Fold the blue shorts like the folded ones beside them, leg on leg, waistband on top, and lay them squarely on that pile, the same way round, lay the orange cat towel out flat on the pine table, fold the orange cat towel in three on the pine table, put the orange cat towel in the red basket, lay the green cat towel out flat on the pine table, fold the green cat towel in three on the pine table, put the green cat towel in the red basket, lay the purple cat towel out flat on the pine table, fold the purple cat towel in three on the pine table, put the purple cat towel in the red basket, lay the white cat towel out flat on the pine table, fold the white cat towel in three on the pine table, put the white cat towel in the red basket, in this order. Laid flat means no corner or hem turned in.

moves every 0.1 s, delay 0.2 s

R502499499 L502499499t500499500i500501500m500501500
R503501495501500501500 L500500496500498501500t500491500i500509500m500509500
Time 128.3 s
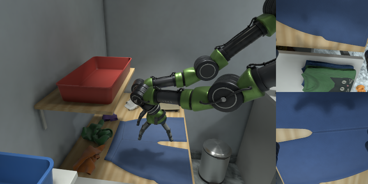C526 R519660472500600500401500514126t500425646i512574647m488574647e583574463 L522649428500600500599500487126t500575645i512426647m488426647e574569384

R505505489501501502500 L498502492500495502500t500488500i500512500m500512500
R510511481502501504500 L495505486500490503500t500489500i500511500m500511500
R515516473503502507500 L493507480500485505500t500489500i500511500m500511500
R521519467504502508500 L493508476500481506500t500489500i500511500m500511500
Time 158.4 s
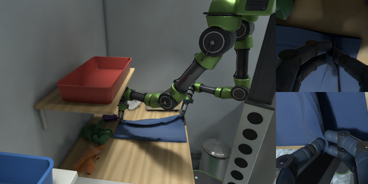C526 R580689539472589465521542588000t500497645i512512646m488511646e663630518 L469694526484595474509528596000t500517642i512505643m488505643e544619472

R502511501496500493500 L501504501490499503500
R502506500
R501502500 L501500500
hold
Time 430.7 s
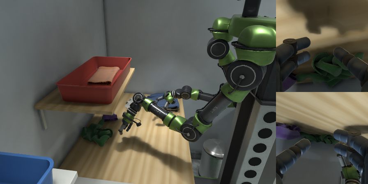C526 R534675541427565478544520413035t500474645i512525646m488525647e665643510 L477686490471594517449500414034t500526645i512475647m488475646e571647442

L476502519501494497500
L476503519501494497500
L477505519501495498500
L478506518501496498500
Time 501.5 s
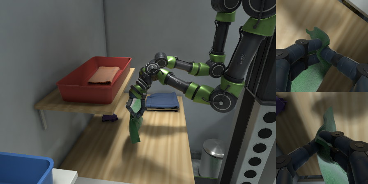C526 R508632523482598497593516468000t500493645i512504646m488503646e619595526 L497632451489595472405481474000t500506641i512492645m488493643e592594424

L501501500490509498500
R501501500499499501500 L501501499490508498500m500517492
R501501500499499501500 L501501500490508499500
R502500500498499500500 L501501500491507499500
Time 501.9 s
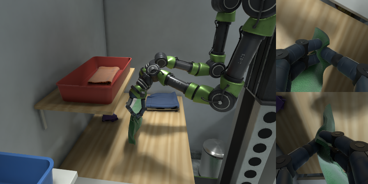C526 R508633524482598494594515468000t500493645i512504646m488503646e620595526 L497633451488591461402482488000t500506641i512492645m488493643e591594425

R502500500499499500500 L501500500493506499500i500521489
R501500500499499500500 L501500499496504499500
hold
L501500499499501500500
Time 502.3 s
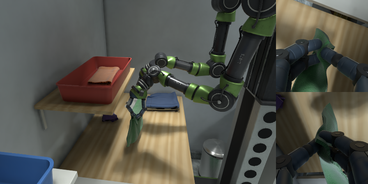C526 R508633524482598493594515469000t500493645i512504646m488503646e620595526 L497633451486587453402482496000t500506641i512492645m488493643e591594425

hold
hold
hold
hold
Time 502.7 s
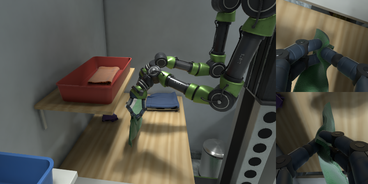C526 R508633524482598492594515469000t500493645i512504646m488503646e620595526 L497633450485586452401483499000t500506641i512492645m488493643e591594425

hold
hold
hold
hold
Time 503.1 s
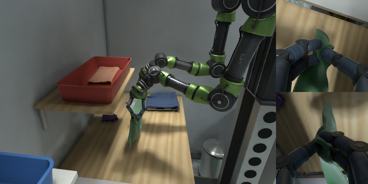C526 R508633524482598492594515469000t500493645i512504646m488503646e620595526 L497633450485586452401483499000t500506641i512492645m488493643e591594425

hold
hold
hold
hold
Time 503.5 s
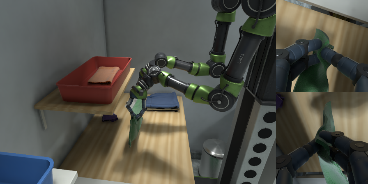C526 R508633524482598492594515469000t500493645i512504646m488503646e620595526 L497633450485586452401483499000t500506641i512492645m488493643e591594425

hold
hold
hold
hold
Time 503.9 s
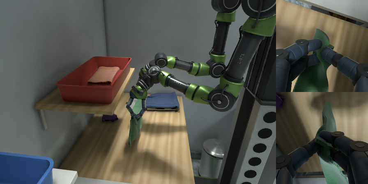C526 R508633524482598492594515469000t500493645i512504646m488503646e620595526 L497633450485586452401483499000t500506641i512492645m488493643e591594425

hold
hold
hold
hold
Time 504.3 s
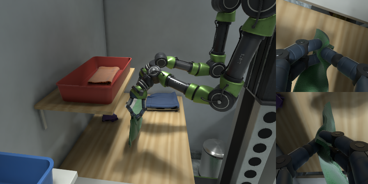C526 R508633524482598492594515469000t500493645i512504646m488503646e620595526 L497633450485586452401483499000t500506641i512492645m488493643e591594425

hold
hold
hold
hold
hold
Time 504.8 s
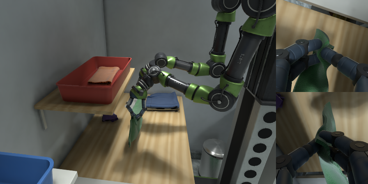C526 R508633524482598492594515469000t500493645i512504646m488503646e620595526 L497633450485586452401483499000t500506641i512492645m488493643e591594425

R500505500500500502500 L500505500500500501500
R498512500500500503500 L498512500500500503500
R496522500501500504500 L495522501500500505500
R492528501501499505500 L492528502501500506500
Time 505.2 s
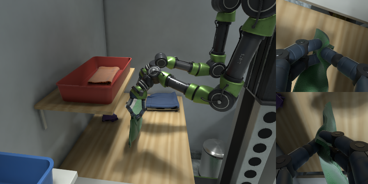C526 R507635524480598492594516469000t500493645i512504646m488503646e621595526 L497635450485586452402482499000t500506641i512492645m488493643e592594425

R489532501501499505500 L489531502501500506500
R487532502 L487532502
R491532501500500503500 L491533501
R498533500 L497533500501499501500
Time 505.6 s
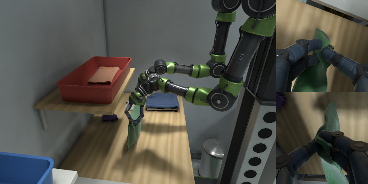C526 R504645524476597493593521470000t500493645i512504646m488503646e620595526 L493645451479585452403476498000t500507641i512492645m488493643e590593426

R508531498501500503500 L507531499501498500500
R517529497 L516530497502498500500
R524527496502500503500 L523528496502497499500
R527526495502499504500 L526526495502497499500
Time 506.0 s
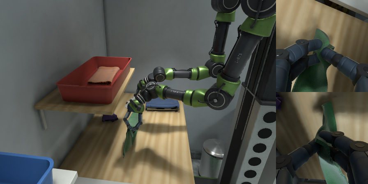C526 R503655524474596493592523470000t500493645i512504646m488503646e620595526 L493655451480586453403475496000t500507641i512492645m488493643e589593427

R529524495502499504500 L526524496502496498500
R529523495502499504500 L527524495502496498500
R530523495502500503500 L528523495502495498500
R530523495502500504500 L528522495502495498500
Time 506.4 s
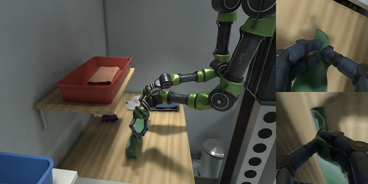C526 R512664523470595495592527471000t500493645i512504646m488503646e628594527 L501664450483587454403477492000t500507641i512492645m488493643e592594426

R530522495502500504500 L529522495503495497500
R530522495502499504500 L528523495503495497500
R530523495502499505500 L528523496503494497500t500479487
R529523495502500505500 L528524496502493497500
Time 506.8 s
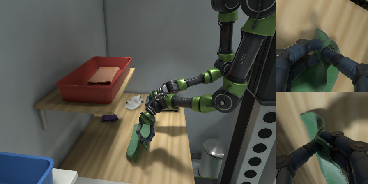C526 R523673521466594498590532472000t500493645i512504646m488503646e638593529 L512673448489589456403481485000t500507641i512492645m488493643e596594423

R529523495502500505500 L528524495502493496500
R529523495503500505500 L527524495502493496500
R529523495503500506500 L527523495502493496500
R530522495503500506500 L527523495502492496500
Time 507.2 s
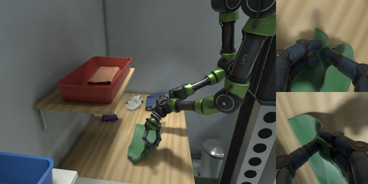C526 R533681520461592500588538473000t500493645i512504646m488503646e643591532 L521682447496590457404485477000t500507641i512492645m488493643e597594423

R531521494503499506500 L528521496503492496500
R531520494503499507500 L528520495503491496500
R532519494503500507500 L528518495502491496500
R532517494503500507500 L526517496502491496500
